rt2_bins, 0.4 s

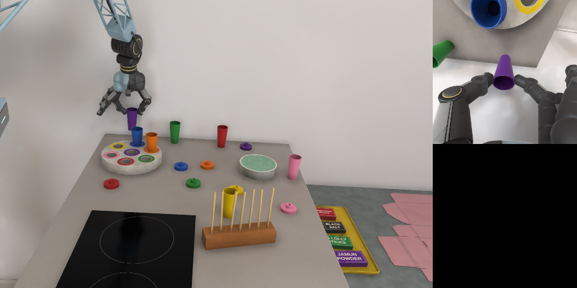R 555 448 131, 5 26 -97, -98 18 0, 36, tips 0 -33 176, 30 114 165, 0 26 177, -30 114 165. Camera 452 -1009 687, 27 86 -43, 96 -27 7

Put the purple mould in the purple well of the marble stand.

0 125 89 177 128 127 107 219 128 128 128 128 120 133 128 128 128 128 120 133
